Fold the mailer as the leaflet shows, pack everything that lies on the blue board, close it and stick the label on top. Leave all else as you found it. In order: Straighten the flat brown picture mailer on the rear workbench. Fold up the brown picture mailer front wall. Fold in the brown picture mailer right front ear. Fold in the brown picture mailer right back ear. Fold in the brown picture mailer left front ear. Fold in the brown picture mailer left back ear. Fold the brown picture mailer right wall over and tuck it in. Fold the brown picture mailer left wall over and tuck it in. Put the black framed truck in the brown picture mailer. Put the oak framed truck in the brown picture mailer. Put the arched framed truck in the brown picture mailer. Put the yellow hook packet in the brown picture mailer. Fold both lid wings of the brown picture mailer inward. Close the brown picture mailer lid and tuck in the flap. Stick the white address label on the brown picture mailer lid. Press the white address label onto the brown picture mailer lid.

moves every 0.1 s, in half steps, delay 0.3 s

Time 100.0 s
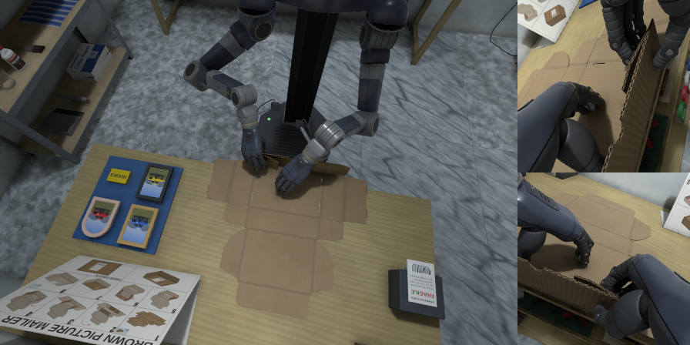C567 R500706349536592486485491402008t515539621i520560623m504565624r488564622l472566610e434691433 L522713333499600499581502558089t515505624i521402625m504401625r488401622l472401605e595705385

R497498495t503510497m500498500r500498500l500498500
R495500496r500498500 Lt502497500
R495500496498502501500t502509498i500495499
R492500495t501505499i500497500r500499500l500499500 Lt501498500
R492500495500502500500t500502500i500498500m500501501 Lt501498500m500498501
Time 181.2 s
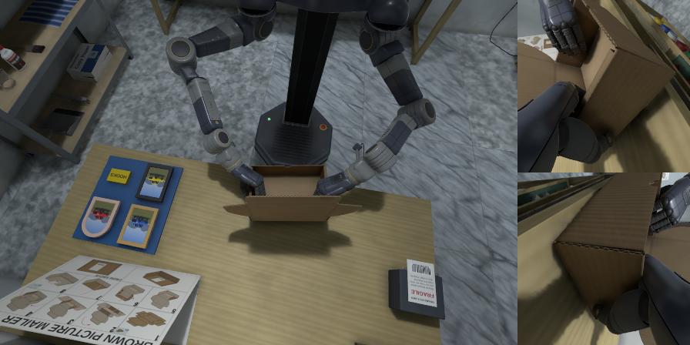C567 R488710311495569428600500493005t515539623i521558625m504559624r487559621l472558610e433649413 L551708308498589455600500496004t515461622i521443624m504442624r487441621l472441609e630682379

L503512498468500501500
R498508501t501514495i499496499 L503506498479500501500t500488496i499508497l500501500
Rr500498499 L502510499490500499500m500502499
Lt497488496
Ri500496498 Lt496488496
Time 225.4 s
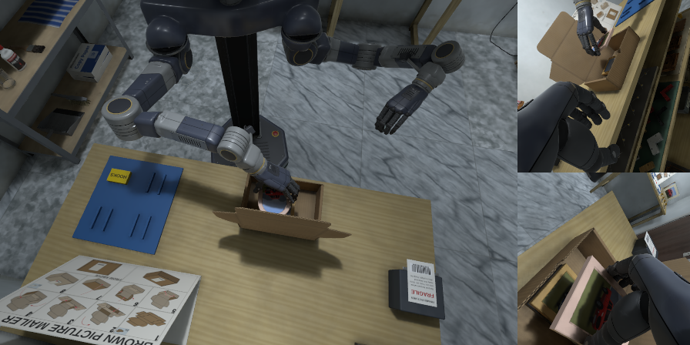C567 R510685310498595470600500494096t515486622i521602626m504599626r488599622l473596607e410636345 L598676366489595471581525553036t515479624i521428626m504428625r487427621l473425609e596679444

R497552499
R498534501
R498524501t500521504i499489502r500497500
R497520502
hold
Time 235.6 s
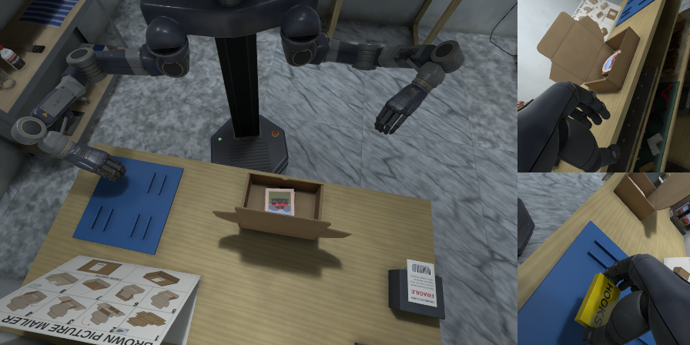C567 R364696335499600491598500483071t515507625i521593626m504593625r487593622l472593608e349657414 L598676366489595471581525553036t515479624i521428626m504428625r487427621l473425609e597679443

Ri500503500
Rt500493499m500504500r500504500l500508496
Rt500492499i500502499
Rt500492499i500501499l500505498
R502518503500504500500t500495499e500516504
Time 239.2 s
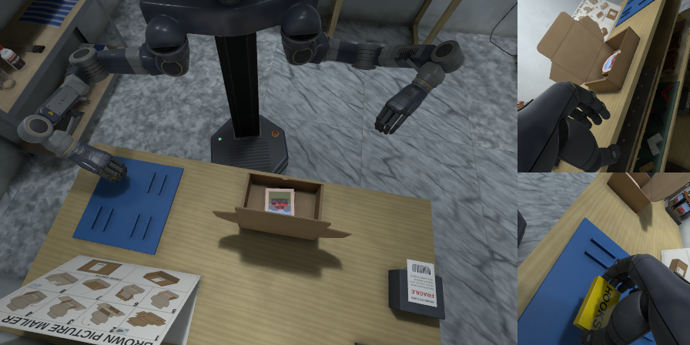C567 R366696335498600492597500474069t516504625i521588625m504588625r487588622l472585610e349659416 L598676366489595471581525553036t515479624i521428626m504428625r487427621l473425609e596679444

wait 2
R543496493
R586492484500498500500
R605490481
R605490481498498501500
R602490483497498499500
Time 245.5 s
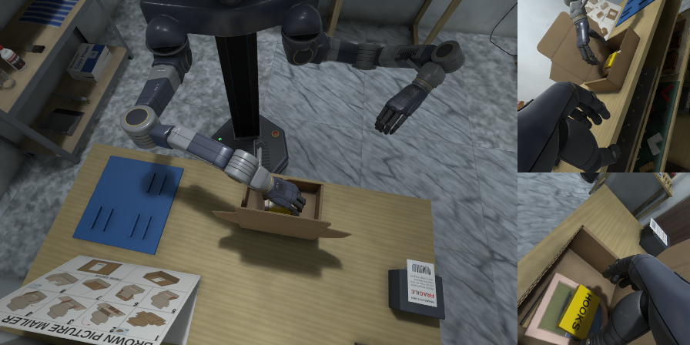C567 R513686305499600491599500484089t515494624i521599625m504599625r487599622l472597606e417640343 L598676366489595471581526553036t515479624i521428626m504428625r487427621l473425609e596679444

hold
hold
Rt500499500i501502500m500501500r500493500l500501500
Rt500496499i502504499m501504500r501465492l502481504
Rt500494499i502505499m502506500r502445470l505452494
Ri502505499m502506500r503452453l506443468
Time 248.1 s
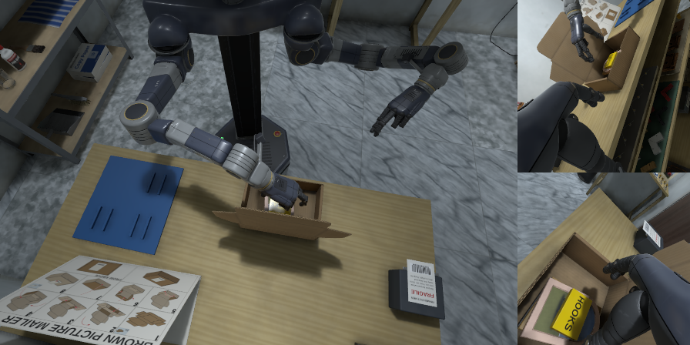C567 R514683305499600491598500482096t515488623i524606624m506606625r490540566l479539560e419639345 L600676363489595472582525551096t515512623i524394624m506394625r490460566l479461560e599679442

B499556464
B499558463
B499557464
B499553466
B498547470
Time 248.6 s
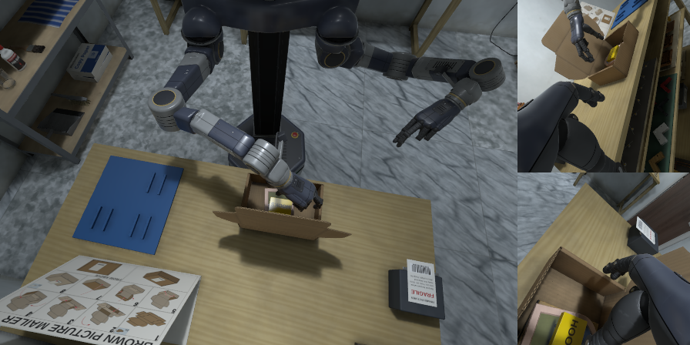C567 R525683304497600491595500470096t515488623i524606624m506606625r490540566l479539560e434639354 L618676352485595473588526541096t515512623i524394624m506394625r490460566l479461560e625679431

B498540475
B499531481
B500520487
hold
hold
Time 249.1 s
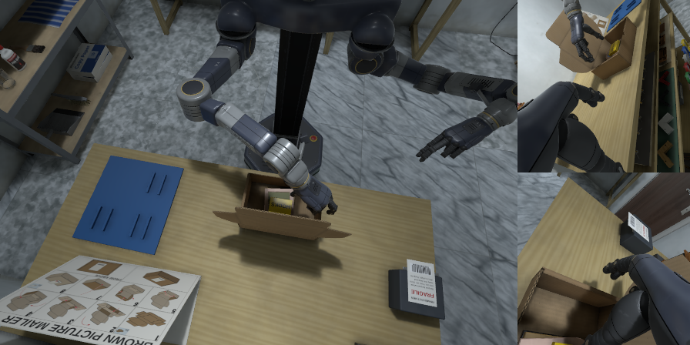C567 R536683302496600492591500459096t515488623i524606624m506606625r490540566l479539560e453640364 L634676338482595475592526530096t515512623i524394624m506394625r490460566l479461560e652679413

hold
hold
hold
hold
hold
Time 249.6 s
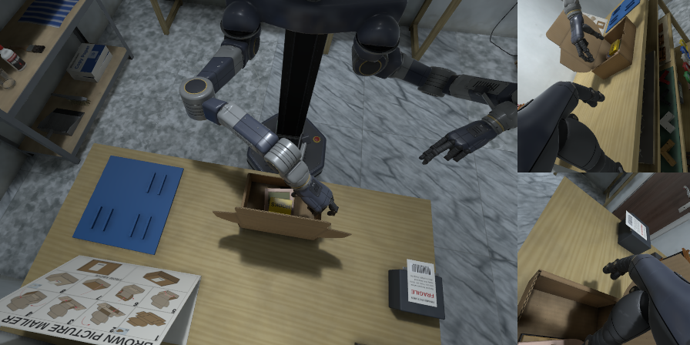C567 R535683301496600492591500458096t515488623i524606624m506606625r490540566l479539560e454640364 L634676336482595475592525529096t515512623i524394624m506394625r490460566l479461560e654679412

hold
R498498504
R502496503499500498500
R511492503499496494500
R520486502496494489500
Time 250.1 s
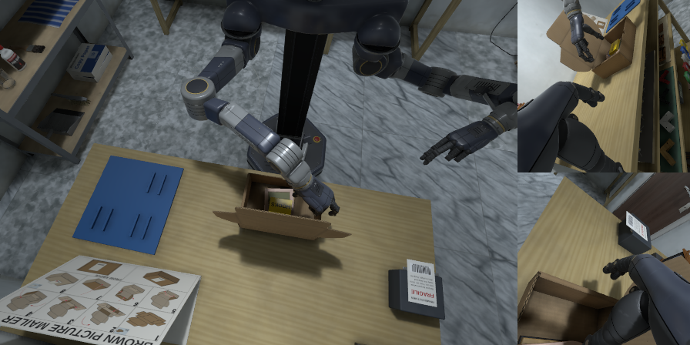C567 R536684301496600492591500458096t515488623i524606624m506606625r490540566l479539560e454639364 L635676336482595475592525529096t515512623i524394624m506394625r490460566l479461560e654679412

R531478500493492481500e498504501
R540466501489490474500e497500502
R548452502486488469500e497510499 L499498503
R551440500484488461500e496512500
R552428497482492455500e494510501
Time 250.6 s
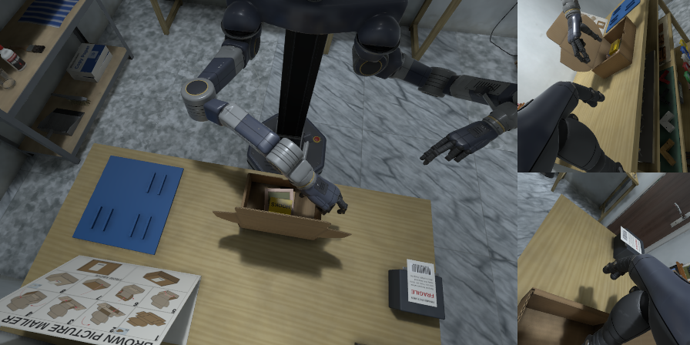C567 R543680301508599488592488463096t515488623i524606624m506606625r490540566l479539560e454640364 L635676336482595475592525529096t515512623i524394624m506394625r490460566l479461560e654679412

R549414492478496452500e494514501
R541400487475500447500e496522498
R526390482476506444500e495524499
R509382472475516443500e490518503
R489382462478524443500e494522501
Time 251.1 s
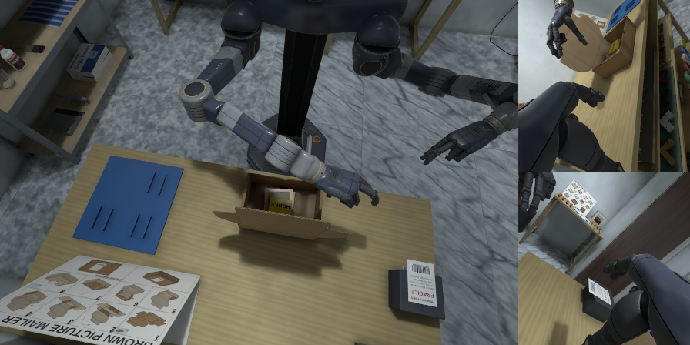C567 R558660299546584473582447476096t515488623i524606624m506606625r490540566l479539560e453642364 L635676336482595475592526529096t515512623i524394624m506394625r490460566l479461560e654679412

R466386455481532446500e492524502
R443396448488540449500e492526502
R427414444496548454500e496524500 Le501500497
R423428446501550462500e502518496
R433440458504550476500e511506496 Le501498497
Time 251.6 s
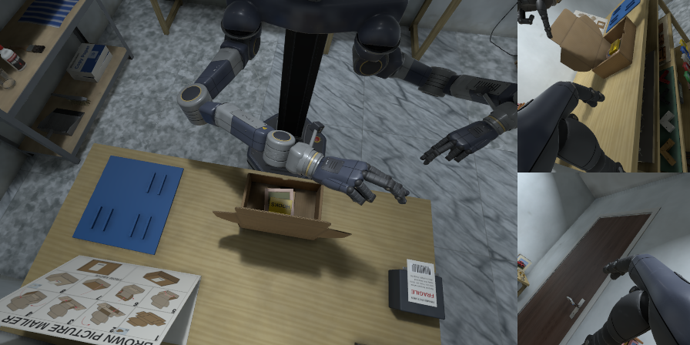C567 R555624286571541443534409476096t515488623i524606624m506606625r490541566l479539560e450648365 L635677336482595475592526529096t515512623i524394624m506394625r490460566l479461560e654679412

R446454472511548487500e518494491 Le501502497
R457474484520544495500e523486491
R466494495527538502500e521482492
R466516502534532510500e519486493
R455524503538532512500e516484495
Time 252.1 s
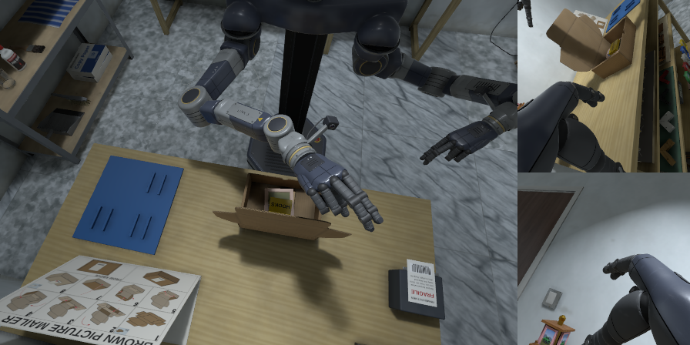C567 R538610274546534418500408461096t515488623i524606624m506606625r490541566l479539560e452648364 L635676336482595475592526529096t515512623i524394624m506394625r490460566l479461560e654679412

R442524504538532512500e512480497
R435522509537530511500e509476499
R435524516538528510500e505478501
R440524524538524510500e505478501
R449522531537520511500e505480501
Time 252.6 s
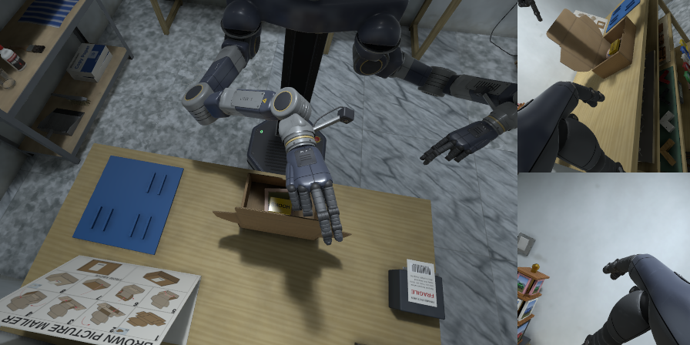C567 R525616274520562424494424436096t515488623i524606624m506606625r490541566l479539560e455644363 L635677336482595475592525529096t515512623i524394624m506394625r490460566l479461560e654678412

R458520535534514510500e505482501
R466520537531510509500e505482501
R470516536528508509500e505484501
R477512532525506506500e507486500
R483510529519504505500e506492499
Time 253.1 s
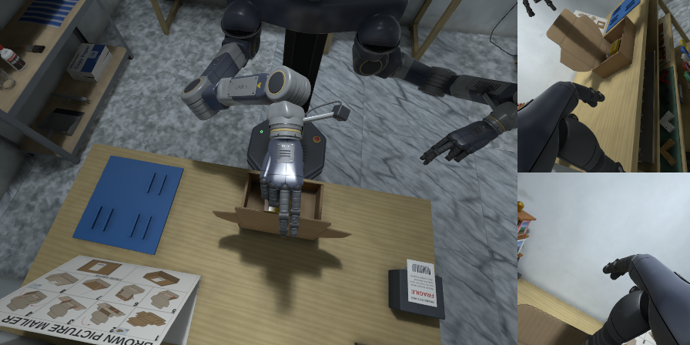C567 R511624282502585448487448415096t515488623i524606624m506606625r490541566l479539560e456638363 L635677336482595475592525529096t515512623i524394624m506394625r490460566l479461560e654679412

R487506524515502505500
R491504517509502504500
R496500509505502501500
hold
hold
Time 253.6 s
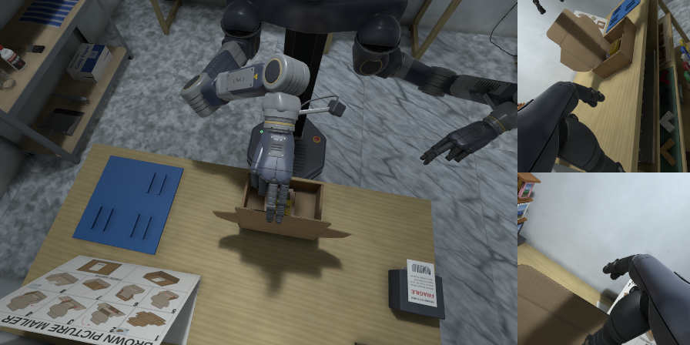C567 R506627290495593465485465408096t515488623i524606624m506606625r490541566l479539560e457636364 L635676336482595475592525529096t515512623i524394624m506394625r490460566l479461560e654678412

hold
R495512487t500506501i500490501m500493500 Lt500493501i500507501m500506500
R492526472t500511501i500485501m500488500 Lt500488501i500512501m500512500
R493534469499500498500t500511501i500486501m500488500 Lt500486501i500513500m500512500
R493536474t500512500i500488500m500488500 Li500511500m500512500
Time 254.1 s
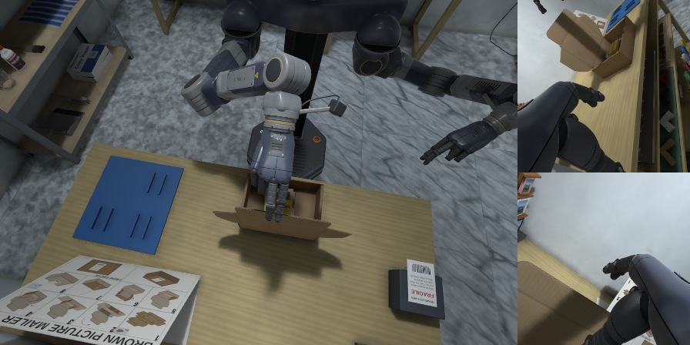C567 R506627290494594466485466407096t515488623i524606624m506606625r490541566l479539560e457635364 L635676336482595475592525529096t515512623i524395624m506394625r490460566l479461560e654679412

R494540483t500512500i500488500m500488500 Li500511500m500512500
R497540490t500512500i500489500m500488500 Li500512500m500512500
R498524497t500512500i500488500m500488500 Lt500497498i500511500m500512500
Rt500511500i500489500m500488500 Lt500491500i500512500m500512500
Rt500510500i500495500m500490500 Lt500489500i500505500m500511500
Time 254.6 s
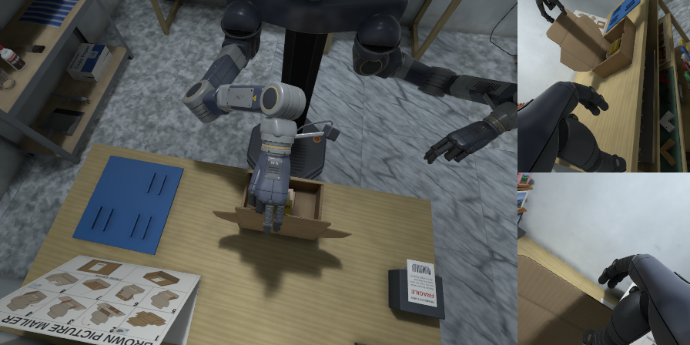C567 R505638283495594466485466407062t515507624i524583625m506586625r490541566l479539560e457641363 L635676336482595475592525529067t515496625i524415626m506414625r490460566l479461560e654679412

Rt500502500i500494500m500495500 Lt500489500i500505500m500505500
Rt500503500i500495500m500495500 Lt500490500i500503500m500503500
Rt500504500i500494500m500495500 Lt500500499i500502500m500502500
Ri500494500m500495500 Lt500494499i500506499m500505499r500500499l500500499
Rt500505500i500494500m500495500 Lt500495500i500501500m500501500r500499500l501500500
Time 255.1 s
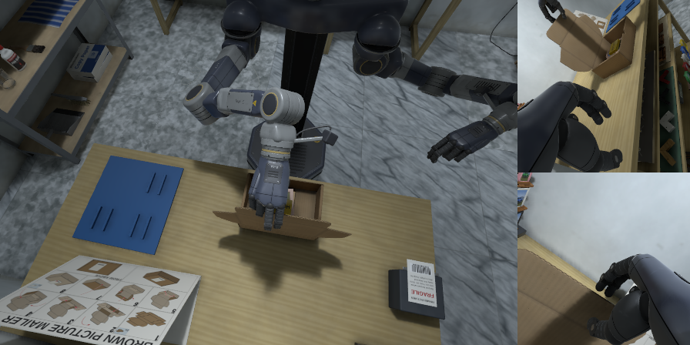C567 R505640282495594466485466407036t515520625i524570626m506572625r490541566l479539560e457643362 L635676336482595475592525529042t515484625i524427626m506428625r490460566l479461560e654679412

Rt500505500i500494500m500495500 Lt500492499i500503499m500503499r500500499l500500499
Rt500505500i500494500m500495500 Lt500499500i500498500m500498500r500500501l500500501
Rt500505500i500494500m500495500 Lt499500500
Rt500505500i500494500m500495500
Rt500505500i500494500m500495500
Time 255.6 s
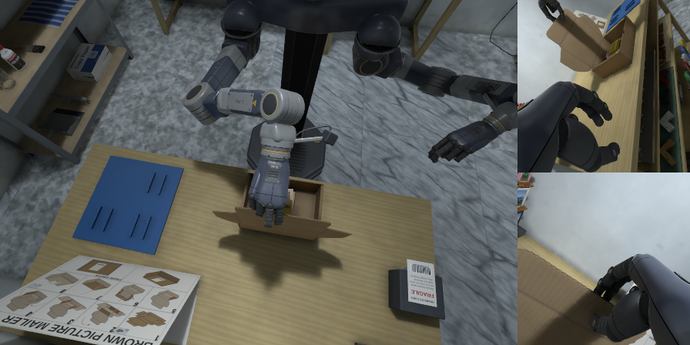C567 R505640282495594466485466407019t515527625i524560626m506563625r490541566l479539560e457643362 L635676336482595475592525529029t515476624i524432625m506432625r490460565l479461559e654679412

Rt500506500i500494500m500495500
Rt500506500m500495500
Rt500506500m500495500
Rt500502499i499496498m500499499
R497500502t501509497i498492497m500497498r500500499l500500499
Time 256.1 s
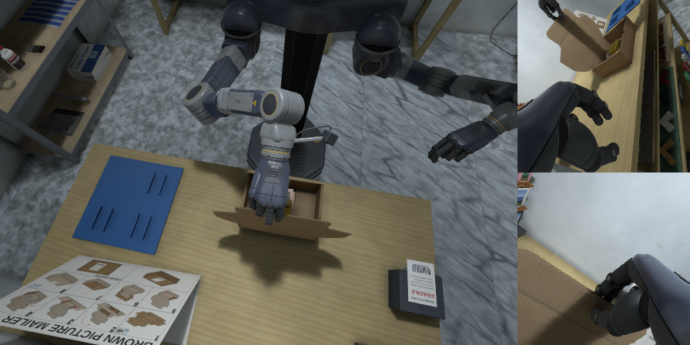C567 R505640282495594466485466407005t515534625i524553626m506556626r490541566l479539560e457643362 L635676336482595475592525529032t515477624i524430625m506430625r490460566l479461560e654679412

Rt502517493i497489496m500494496r500500497l500500497
R498500504496500500500t502522491i496489496m500492496
R499502514483500503500i496488495r500500497l501500497e476510507
R500504523471500506500t502522492i496487495r500500497l501501497e465524512
R500506528466500506500t503521492e462534514
